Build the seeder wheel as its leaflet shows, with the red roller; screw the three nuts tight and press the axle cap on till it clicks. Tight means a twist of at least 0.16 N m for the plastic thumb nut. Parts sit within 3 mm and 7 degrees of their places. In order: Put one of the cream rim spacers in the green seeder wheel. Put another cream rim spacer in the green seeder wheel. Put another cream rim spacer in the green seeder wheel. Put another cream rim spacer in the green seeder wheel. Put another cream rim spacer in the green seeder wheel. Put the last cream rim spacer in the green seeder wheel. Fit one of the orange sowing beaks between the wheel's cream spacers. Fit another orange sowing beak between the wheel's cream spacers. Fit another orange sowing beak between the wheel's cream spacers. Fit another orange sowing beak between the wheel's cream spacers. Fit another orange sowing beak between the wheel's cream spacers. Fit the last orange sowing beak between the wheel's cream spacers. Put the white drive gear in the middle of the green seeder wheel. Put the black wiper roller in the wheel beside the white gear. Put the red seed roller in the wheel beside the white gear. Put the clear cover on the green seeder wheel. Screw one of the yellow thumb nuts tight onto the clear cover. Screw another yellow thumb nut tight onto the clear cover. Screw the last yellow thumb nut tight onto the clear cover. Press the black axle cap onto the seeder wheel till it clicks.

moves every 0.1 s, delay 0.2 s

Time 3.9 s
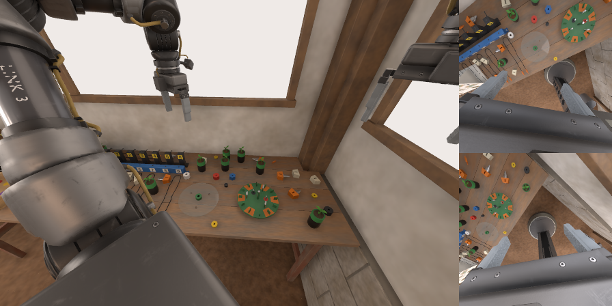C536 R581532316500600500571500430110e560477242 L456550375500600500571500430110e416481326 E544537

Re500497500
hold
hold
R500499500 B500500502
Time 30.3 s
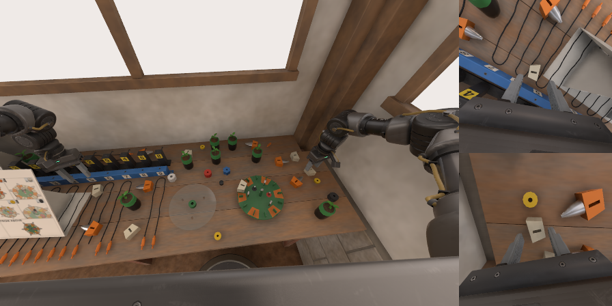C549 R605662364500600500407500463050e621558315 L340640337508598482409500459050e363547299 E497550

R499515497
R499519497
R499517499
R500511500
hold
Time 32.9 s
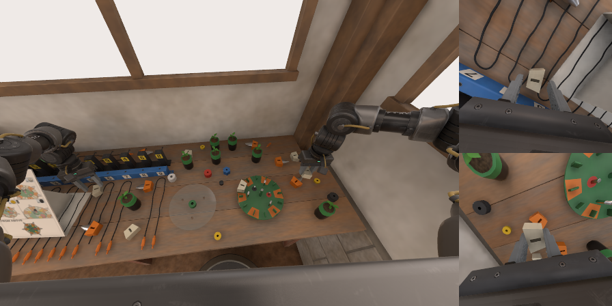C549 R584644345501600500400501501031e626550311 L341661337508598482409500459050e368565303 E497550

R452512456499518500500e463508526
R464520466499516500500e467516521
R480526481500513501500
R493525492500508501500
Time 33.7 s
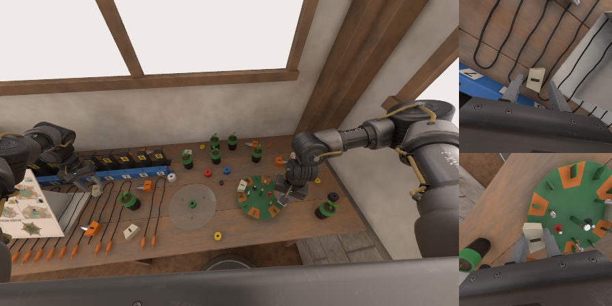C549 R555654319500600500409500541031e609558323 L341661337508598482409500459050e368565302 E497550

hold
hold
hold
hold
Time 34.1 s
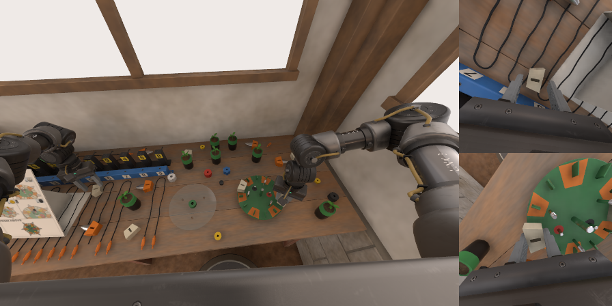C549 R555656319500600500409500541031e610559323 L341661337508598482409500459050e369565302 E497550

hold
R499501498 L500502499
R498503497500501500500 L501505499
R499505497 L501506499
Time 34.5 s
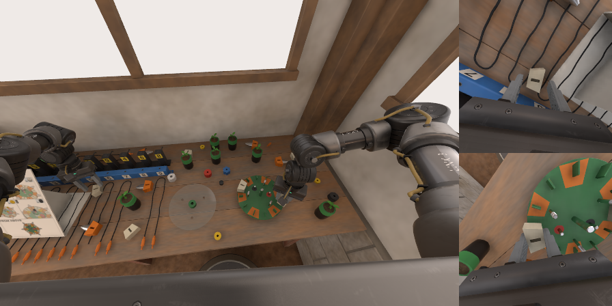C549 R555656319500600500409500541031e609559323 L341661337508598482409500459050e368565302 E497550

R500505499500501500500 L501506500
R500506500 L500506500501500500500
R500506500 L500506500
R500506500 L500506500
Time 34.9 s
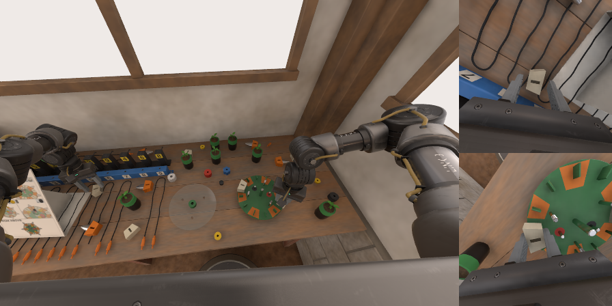C549 R555657318500600500409500542031e609561323 L341663336508598482409500459050e369566303 E497550

R500505500 L500506500
R500506500 L500506500
R500506500 L500505500
R500506500
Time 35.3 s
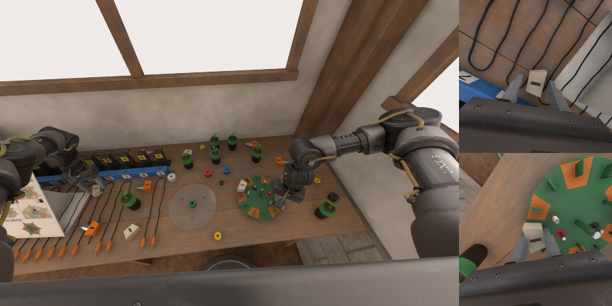C549 R555660318500600500409500542031e609563323 L341665336508598483409500459050e369568303 E497550

R500505500 L500502500
hold
hold
hold
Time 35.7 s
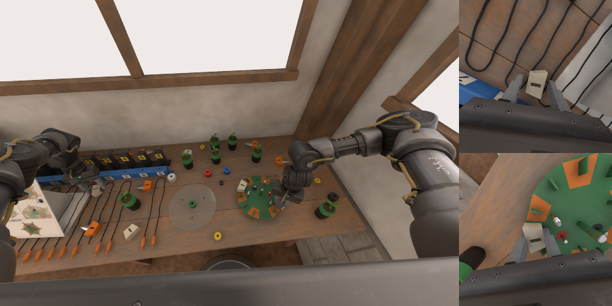C549 R555662318500600500409500542031e608564322 L341667336508598483409500459050e370569303 E497550

R500501500500500500519 L500499500500500500460
L500499500500500500460
L500499500500500500460
L500500499500500500460
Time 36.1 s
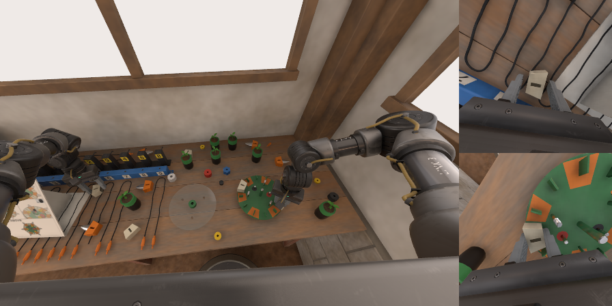C549 R555662318500600500409500542038e608565322 L341667337508598483409500459050e370570303 E497550

L500500499500500500468
hold
R500494499 L500495500
R500485500 L500485500
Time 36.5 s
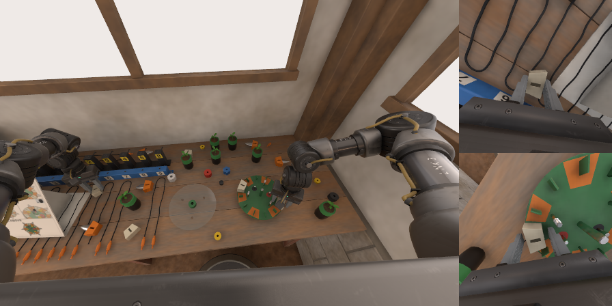C549 R555663318500600500409500542050e608565322 L341667336508598483409500459031e370569303 E497550

R504476507500498500500 L500470500500499500500
R512472522500494500500 L500453500
R521477537500490500500e519475492 L504440499499498500500
R528487552500489500500e518481491 L510433499499498500500
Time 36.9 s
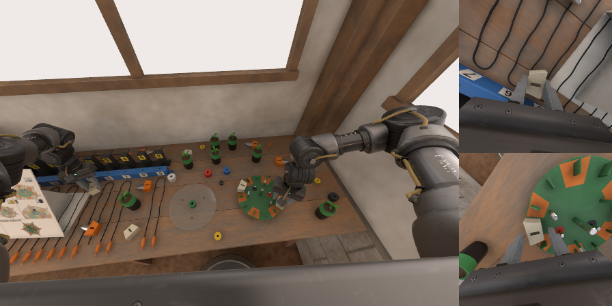C549 R556656320500600500409500540050e609561322 L341659336508598483409500458031e367565301 E497550

R532496559500489500500e511486494 L524442497499498499500
R534500564500489500500 L544460495499498499500e483466478
R534500563501488500500 L561480492e487477481
R534500563501488500500 L569492491499498500500e493486489
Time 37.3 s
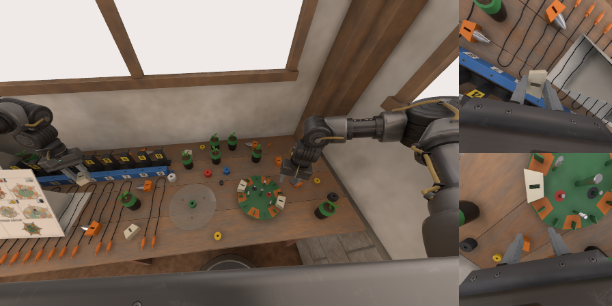C549 R566652340500600499404500526050e615554320 L347636336508598483410500456031e359547295 E497550

R534500563501488500500 L572498491e498492497
R533500564501489500500 L573500492500498499500e504494505
R533503562501489500500 L573501491
R531508558500489499500 L573500491500498499500
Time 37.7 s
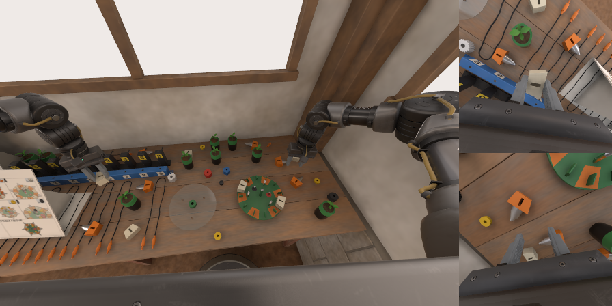C549 R580652365499600499401499511050e612552322 L373633333508598483411499454031e356541290 E497550

R524513546501489499500 L572500491499498499500
R514519530501491499500 L573501491499498499500
R507522514501494499500 L573501491499498499500e526501530
R502520504 L574500491500498499500e531500532
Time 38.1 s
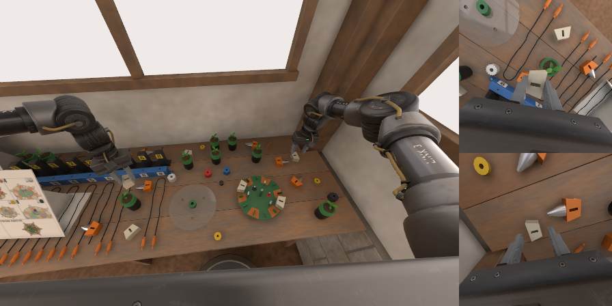C549 R590654384499600499400499498050e597557329 L398633329508598484412499452031e360541295 E497550

R501513500 L574500490500498499500e538501534
L573500490
R500502500 L572500491500498499500
L572500491
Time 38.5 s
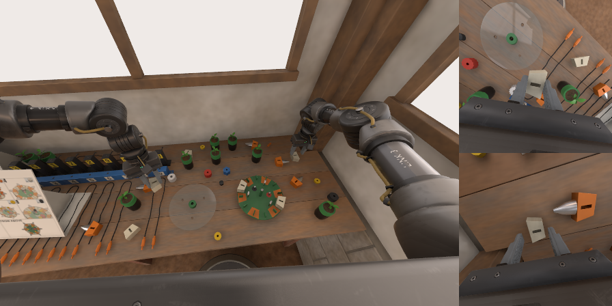C549 R592661387500600500400500492050e589564330 L429633325509598484414500450031e372541307 E497550

L571501491499498500500
L572500491
L572500491500498500500e562503525
L571499491e565503519
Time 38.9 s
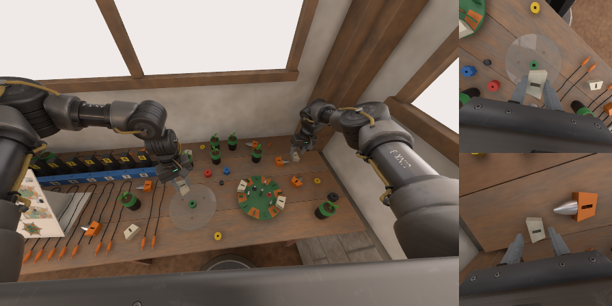C549 R592662387500600500400500493050e589564330 L458633322510598483415499448031e392543320 E497550

L570500491500498499500e565503514
Re499504499 L571500491500498499500
L571501491
L570503491500498500500
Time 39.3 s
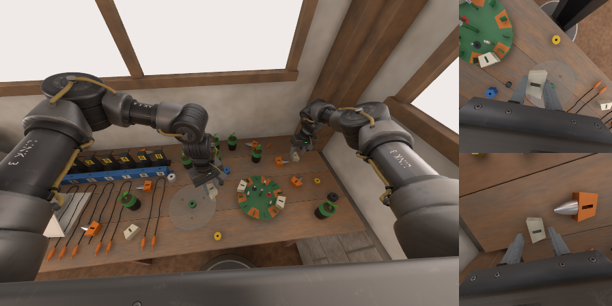C549 R592662387500600500400500492050e589564330 L486633318510598483416499446031e418545329 E497550

L562515492
L546533494501498499500
L526544497501498499500
L509542499
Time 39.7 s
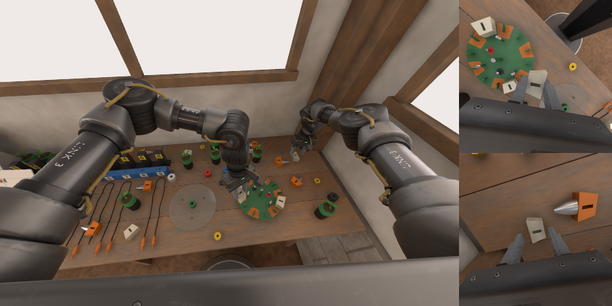C549 R592662387500600500400500493050e588565330 L512637315510598483417499444031e444548329 E497550

L501531501
L499521500
L499512500
L499505500
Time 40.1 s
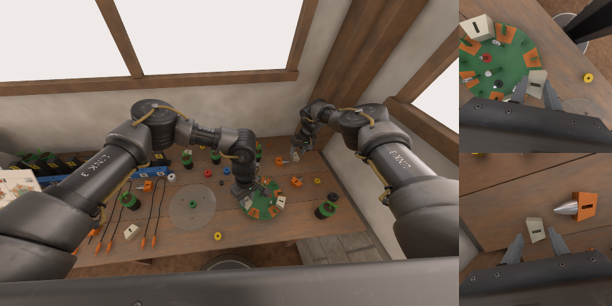C549 R592662387500600500400500493050e589565330 L517652314511598484418500443031e453560327 E497550

L499502500
R499500500
hold
hold
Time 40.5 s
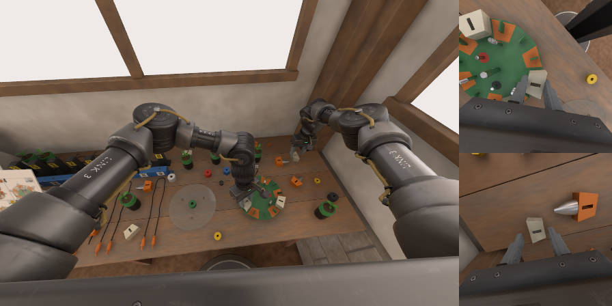C549 R592662387500600500400500493050e589565330 L516654314511598484418500442031e452562327 E497550

hold
L500500500
R498502499 L500502500
R497504499 L500504500
R497506499 L500506500
R499506500 L500506500
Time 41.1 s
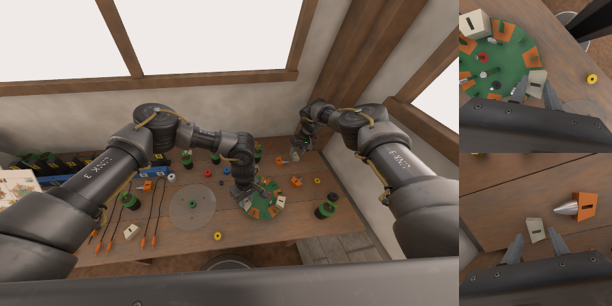C549 R592662387500600500400500493050e589566330 L516655314511598484418500442031e452563327 E497550

R500506500 L500506500
R500506500 L500505500
R500506500 L500505500
R499506500 L500505500
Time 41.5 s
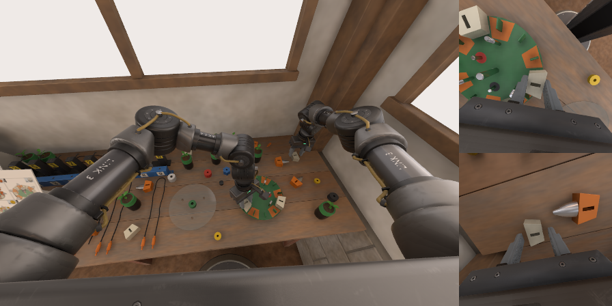C549 R591665387500600500400500493050e587568330 L516657314511598484418500443031e453564326 E497550

R500506500 L500505500
R500506500 L500505500
R500507500 L500505499
R500505500 L500504499
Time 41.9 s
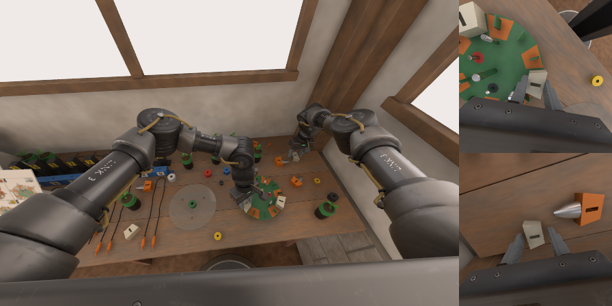C549 R591667387500600500400500493050e586570330 L516659315511598484418500442031e453566326 E497550

L500503500
R500500500 L500501500
hold
hold
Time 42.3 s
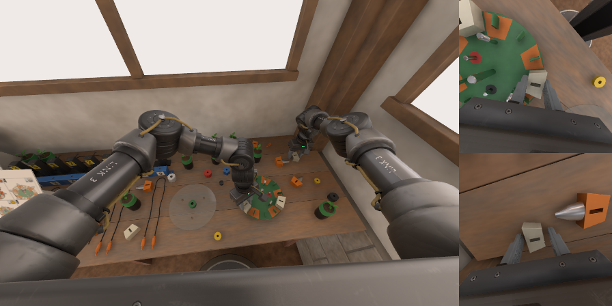C549 R591669387500600500400500493050e584572330 L516661314511598484418500443031e453567326 E497550

R500500500500500500460 L500500500500500500519
R500500500500500500460
R500500500500500500460
R500499500500500500461
hold
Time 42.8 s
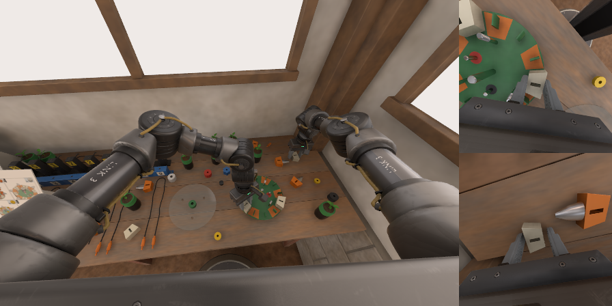C549 R591669387500600500400500493039e584572330 L516661314511598485418500442038e453567326 E497550

hold
hold
R500491500500499500500 L500492499
R500481500500498500500 L498482499500501500500
R497465496500494500500 L485476497500507500500
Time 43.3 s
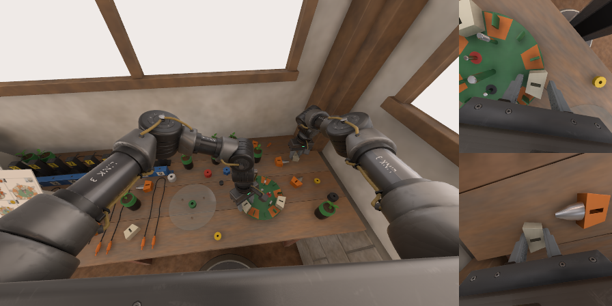C549 R591669387500600500400500493031e584572330 L516661314511598485418500442050e453567326 E497550

R491455489500490500500 L466477493501514501500
R479458474500486500500 L447485490502518501500
R466471459499485500500e541474486 L436493487503520501500
R458486448499485500500e534487485 L430499485503520502500
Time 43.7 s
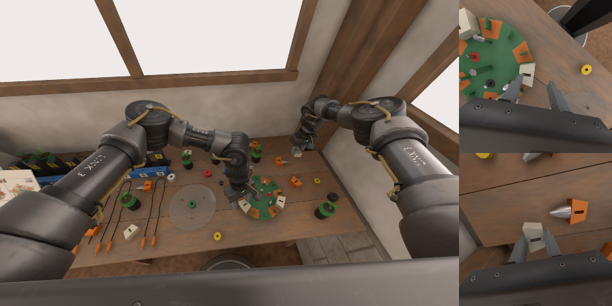C549 R589655385500600501401500483031e593560329 L508652313509598484412500453050e448561328 E497550

R455494446499485501500e523494489 L429500486503520502500
R455500445499486501500e512497494 L430500486502519501500
R455501445499486501500e504501498 L430500486502519501500
R456501446499487500500e496502502 L429500486503520501500
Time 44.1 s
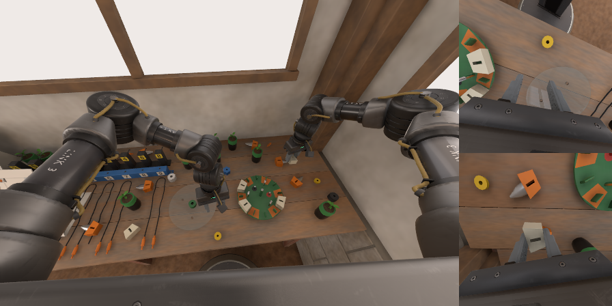C549 R573649366500600501407500463031e607552324 L481651308503599487402500478050e429556330 E497550

R459503449499487500500e490504505 L430501486503520501500
R468507461499490500500 L431500486503519500500
R479513475499492500500 L432500486503519500500
R490515488 L431500486503519500500
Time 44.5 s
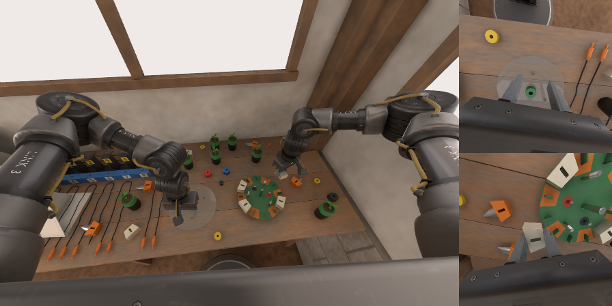C549 R557651346500600501415500447031e607553325 L454652302500600491400500505050e406554326 E497550

R496514495 L431500487503520500500
R500508499 L432500487503520500500
L432500486503520499500
L436505486503519499500
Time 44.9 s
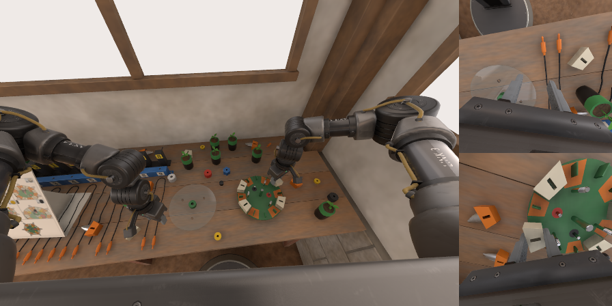C549 R553656341500600500418500443031e603557326 L427652297499600495405500531050e378554312 E497550

L443511487502519499500e446510425
L460518491502516500500e468513447
L479521496501512500500
L493520500
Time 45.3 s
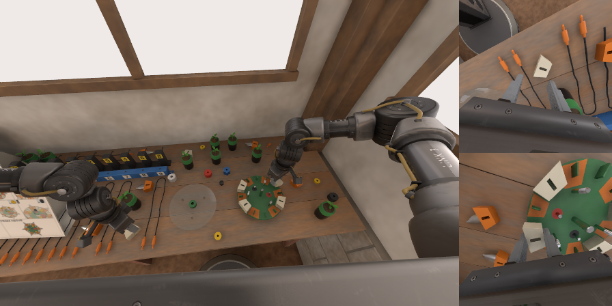C549 R553656341500600500418500443031e604557326 L403654292500600499416500554050e353555285 E497550

R501501501 L499515501500503500500
L501508500
L500503499
hold
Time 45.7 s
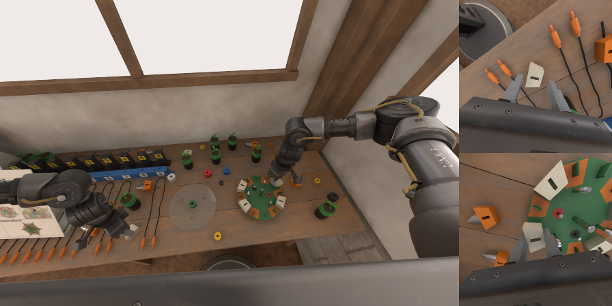C549 R553656341500600500418500443031e603557326 L399661291500600500421500561050e349559277 E497550

L500500500
hold
hold
hold
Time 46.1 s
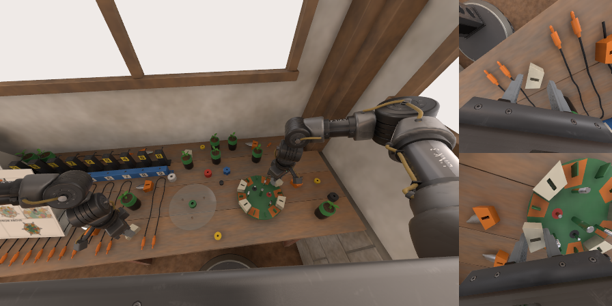C549 R553656341500600500418500443031e604557326 L399662292500600500421500561050e349560278 E497550

hold
R500500500 L500501500
R500502500500499500500 L501503500500499500500
R500505499 L502505500
R500506499 L502506500
R500505500 L501506500
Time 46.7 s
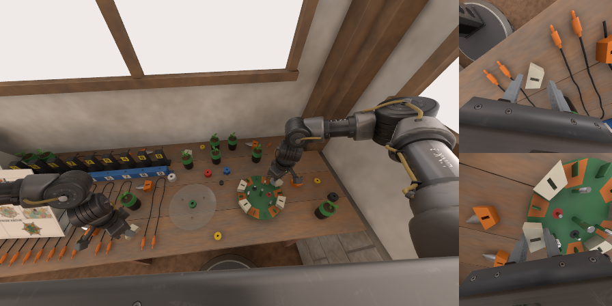C549 R553656341500600500418500443031e604557326 L399662292500600500421500561050e349560278 E497550

R500505500 L500506500
R500505500 L500506500
R500505500 L500506500
R500505500 L500506499
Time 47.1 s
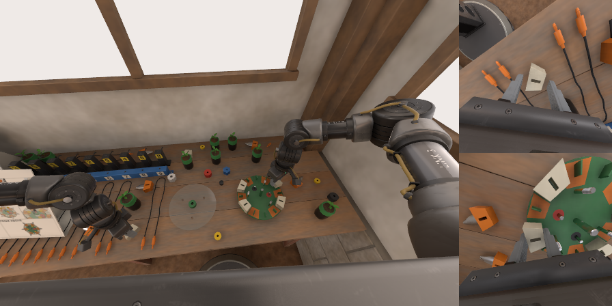C549 R553659341500600500418500442031e603559326 L400665292500600500420500561050e350562278 E497550

R500506500 L500506499
R500506500 L500506500
R500505500 L500506500
R500504500 L500505500
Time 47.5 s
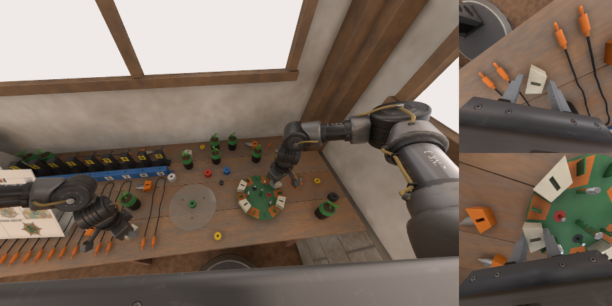C549 R553661341500600500418500442031e603561326 L400667291500600500421500561050e350563279 E497550

hold
hold
hold
R500500500500500500519 L500500500500500500460
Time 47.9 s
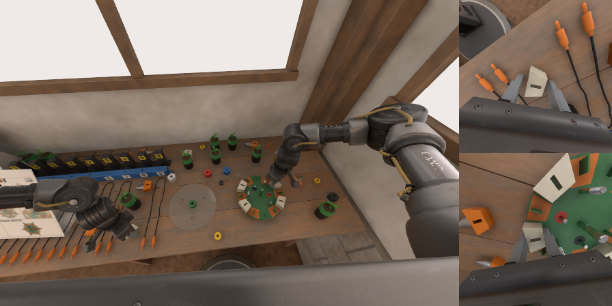C549 R553662341500600500418500442031e603562326 L400669292500600500421500561050e350564279 E497550

L500500500500500500460
L500500500500500500460
L500500500500500500461
hold
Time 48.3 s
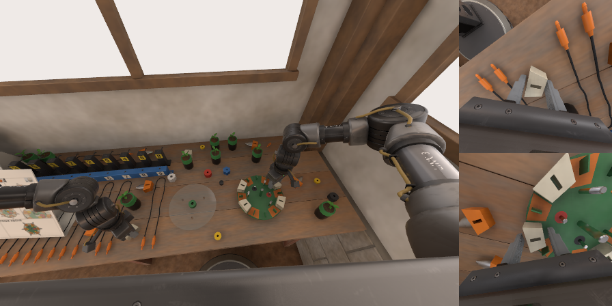C549 R553662341500600500418500442050e603562326 L400669292500600500421500561033e350564279 E497550

hold
R500498500 L500497500
R500490500 L500488500
R499480500 L501475500
R495467500 L502460501
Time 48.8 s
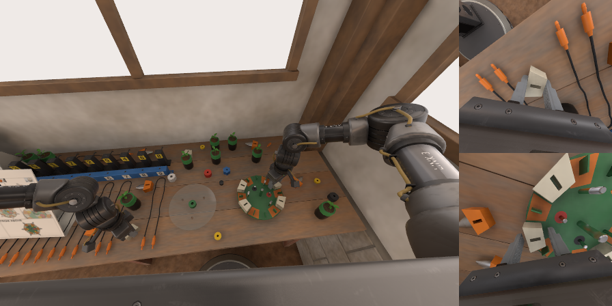C549 R553662341500600500418500442050e603562326 L400669292500600500421500561031e350564279 E497550

R488462500e495473505 L508452505e499472506
R476468502e482477509 L521455516500500500500e512472527
R469480503e474485511 L534465526e528477547
R470492504 L542481533e538487556
